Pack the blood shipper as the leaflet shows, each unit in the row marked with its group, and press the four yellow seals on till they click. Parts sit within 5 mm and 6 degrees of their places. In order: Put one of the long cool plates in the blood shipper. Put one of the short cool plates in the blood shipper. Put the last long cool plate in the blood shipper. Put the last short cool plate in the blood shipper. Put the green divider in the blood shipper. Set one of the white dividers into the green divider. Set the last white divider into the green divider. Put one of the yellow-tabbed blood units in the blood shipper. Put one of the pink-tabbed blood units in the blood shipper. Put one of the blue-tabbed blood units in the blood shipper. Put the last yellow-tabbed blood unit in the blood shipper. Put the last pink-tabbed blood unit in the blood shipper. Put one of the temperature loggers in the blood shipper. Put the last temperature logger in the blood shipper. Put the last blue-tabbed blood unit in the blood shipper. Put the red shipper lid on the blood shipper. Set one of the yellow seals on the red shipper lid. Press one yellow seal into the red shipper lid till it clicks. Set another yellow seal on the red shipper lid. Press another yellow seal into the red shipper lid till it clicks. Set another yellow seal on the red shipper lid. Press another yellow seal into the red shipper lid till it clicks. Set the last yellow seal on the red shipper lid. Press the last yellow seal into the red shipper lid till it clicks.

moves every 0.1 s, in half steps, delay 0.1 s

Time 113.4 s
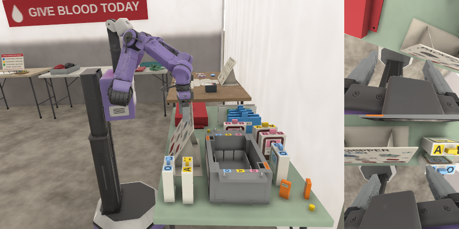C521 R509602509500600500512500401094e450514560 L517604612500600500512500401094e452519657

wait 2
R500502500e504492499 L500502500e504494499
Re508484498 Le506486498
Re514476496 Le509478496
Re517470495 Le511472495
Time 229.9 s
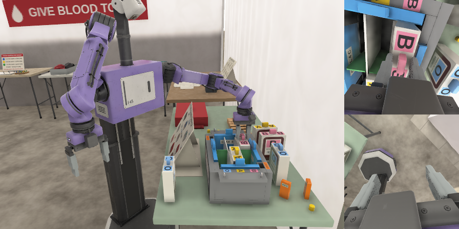C521 R431602411500600500431500428094e436497478 L580633508500600500600500493036e558578589

L497448499
L488430495
L473430487
L444442476e505482484
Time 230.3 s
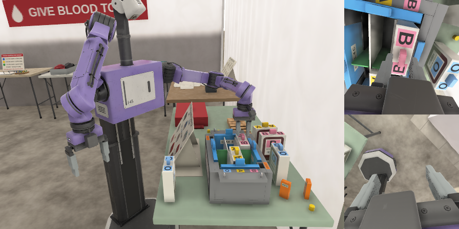C521 R431602411500600500431500428094e436497478 L579626508500600500600500493036e559575589

L417458463e504490474
L393476454e504494465
L381490449e503498455
L376498446e502500445
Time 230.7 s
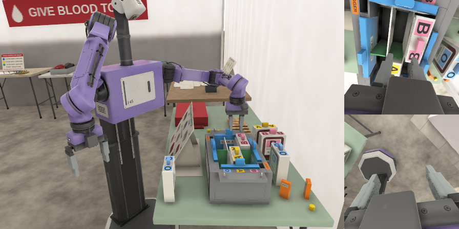C521 R431602411500600500431500428094e436497478 L564618502501600500600499493036e560572584

L374506445e499504437
L374508445500498500500e496502428
L372510446e493502423
L373510448e487504418
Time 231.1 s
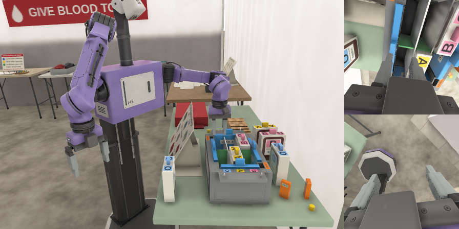C521 R431602411500600500431500428094e436498478 L545618493501600500600499493036e560573575

L374508447e481504414
L374510447e476502409
L374510445e468504403
L374512445
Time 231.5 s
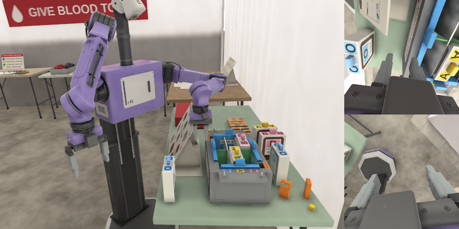C521 R431602411500600500431500428094e436497478 L523620484501600500600499494036e557573560

L374512445499498503500
L381516447e449506409
L389520453e448510420
L413528464e451518436
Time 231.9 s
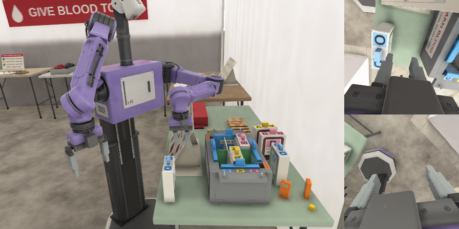C521 R431602410500600500431500428094e436497478 L502622475501600501600499494036e549573544

L440532475
L469526487
hold
hold
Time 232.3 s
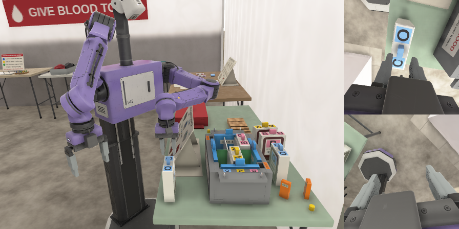C521 R430602410500600500431500428094e436497478 L489627470500600500600500494036e542576535

L500500500
hold
L500504500
L500524500
L500544500
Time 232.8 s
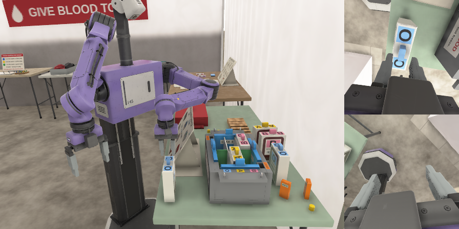C521 R431602411500600500431500428094e436497478 L489628470500600500600500494036e542577535

L500554500e494536506
L500548500e494536508
L500534500
hold
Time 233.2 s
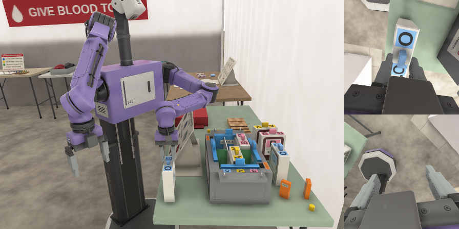C521 R431602411500600500431500428094e436498478 L489636470500600500600500494036e541581535

L500506500
hold
hold
L501500502500500500464
hold
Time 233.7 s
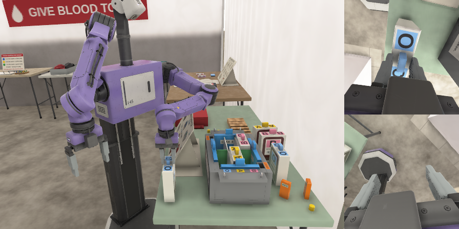C521 R431602411500600500431500428094e436498478 L489638469500600500600500494036e541583536

L500502500
L500502500
hold
hold
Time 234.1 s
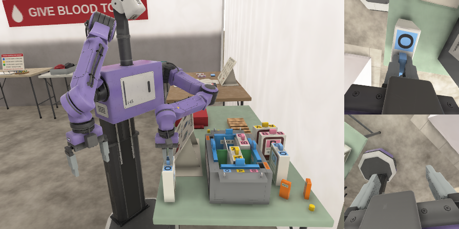C521 R431602411500600500431500428094e436498478 L489638470500600500600500494013e541583536

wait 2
L500488500
L500474500
L500444500
L500418500e508454491
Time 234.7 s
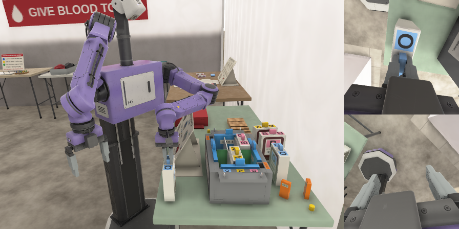C521 R431602410500600500431500428094e436498478 L489636470500600501600500494014e541582536

L498390501e510438491
L500380500
L510384499
L525396500
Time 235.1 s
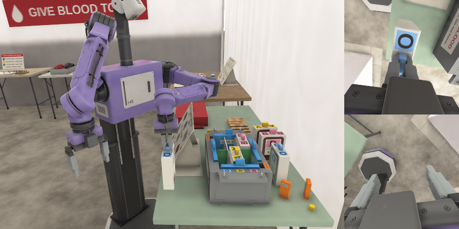C521 R431602410500600500431500428094e436498478 L489619470500600501600500494014e542572534

L550406505e525448526
L574408510497502499500
L597414514
L609418514
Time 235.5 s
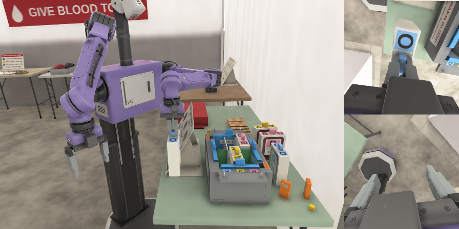C521 R431602410500600500431500428094e436497478 L498603471500600501600500494014e546562537

L618424515
L622426514e530476556
L624430516e524476549
L624434516
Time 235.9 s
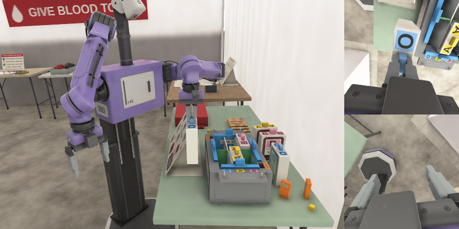C521 R431602410500600500431500428094e436497478 L518591473500600500600500493014e552555546

L626438515
L624444516500502500500
L612460515
L594482512
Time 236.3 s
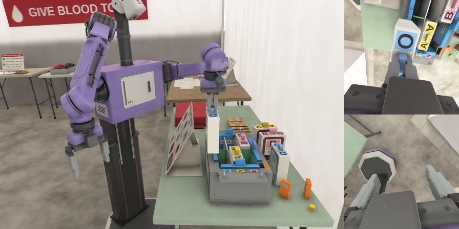C521 R431602410500600500431500428094e436497478 L539582475500600501600500493014e555551553

L564512509e508526512
L537532505e507538508
L516532503e504532507
Le501512504
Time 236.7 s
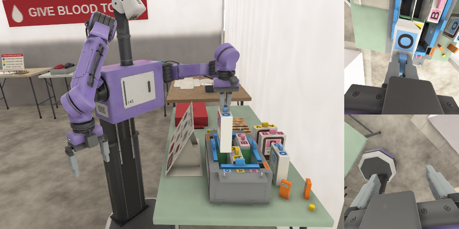C521 R431602410500600500431500428094e436498478 L551585477500600500600500493014e556556556

Re500498500
hold
hold
hold
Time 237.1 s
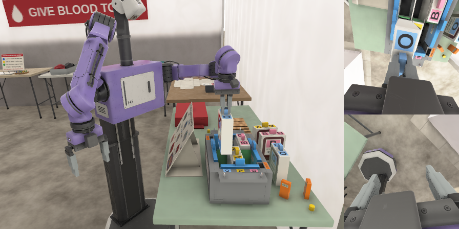C521 R431602410500600500431500428094e436498478 L551586477500600500600500492014e556556557

L498516501
L498534501498500501500
L498546501
L501546502
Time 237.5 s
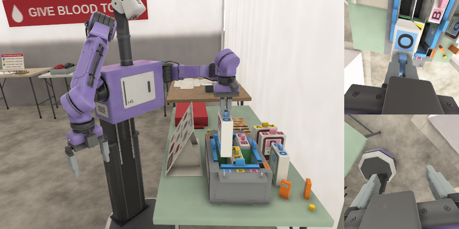C521 R431602410500600500431500428094e436497478 L551590477500600500600500493014e557558557

L498542501
L498540501e499532498
L498546501
L498556501
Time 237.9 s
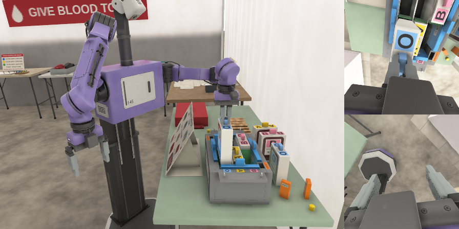C521 R431602410500600500431500428094e436498478 L551598477500600499600500493014e557563558

L499568503
L499576503
L499576503e494548506
L499568503e491548505
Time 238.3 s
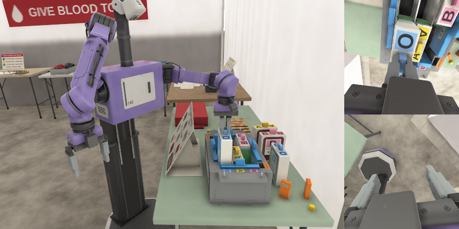C521 R431602410500600500431500428094e436498479 L551612477500600499600500492014e557573559

L499560503e491542505
L498558501
L498562501
L498568501
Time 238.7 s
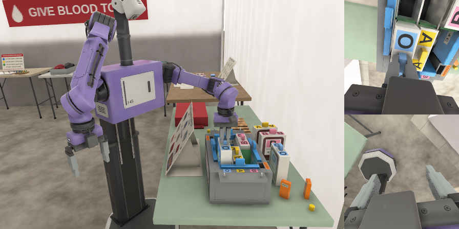C521 R431602410500600500431500428094e436497478 L551624477500600499600500492014e555580560

L499560503
L499544503
L499522503
hold
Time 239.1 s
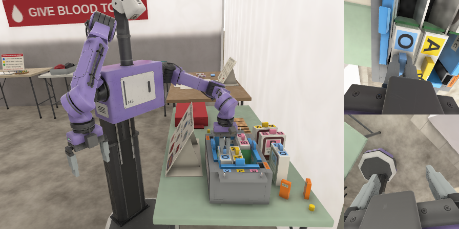C521 R431602410500600500431500428094e436497478 L551633477500600499600500493014e554584561

hold
hold
hold
L501504502500498500517
hold
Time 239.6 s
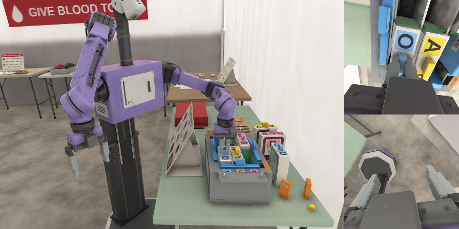C521 R431602410500600500431500428094e436497478 L551633477500600500600500493022e554584561

L498504501
hold
L499486498e499500498
L500460500e503488497
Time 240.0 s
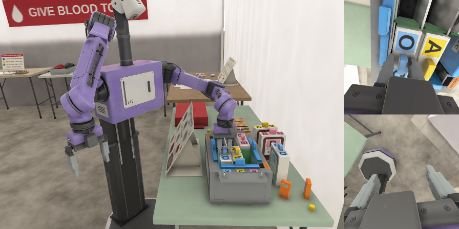C521 R431602411500600500431500428094e436497478 L551633477500600500600500493031e554584561

L506438506500496500500
L514428517500490500500
L531434532500478500500
L548448552500466500500e520466544
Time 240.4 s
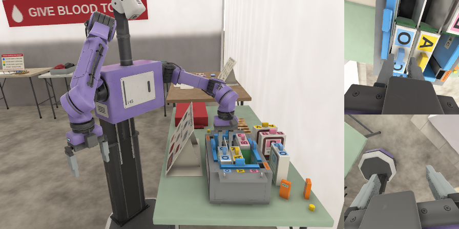C521 R431602410500600500431500428094e436497478 L552623478500600499600500497031e555580561

L563466566501458502500e518478564
L569482575501454502500
L572492576500452500505
L572498576502452499500
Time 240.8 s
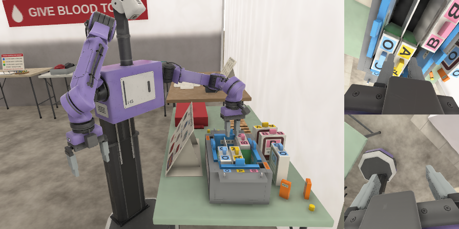C521 R431602411500600500431500428094e436497478 L563618489500600499598500521031e559576571

L570502577502452499500e504490566
L569504575500452500500e501494563
L572508576500452500500e498496561
L572506576500452500500e497492558
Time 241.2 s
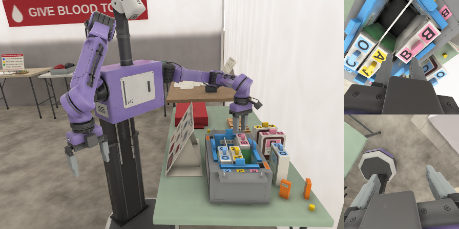C521 R431602410500600500431500428094e436497478 L575618502500600499588500548036e560573583

L573508578500454500500e495492556
L570506577500454500500e493492552
L572506576500452500500
L572506576502452499500
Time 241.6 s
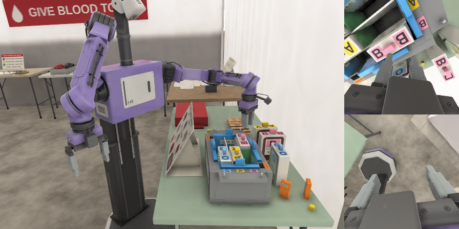C521 R431602411500600500431500428094e436498478 L589619517500600499568500574036e559572595

L572506576502452499500
L572506576500452500500
L572506576500452500500
L570506577500452500500e491500526
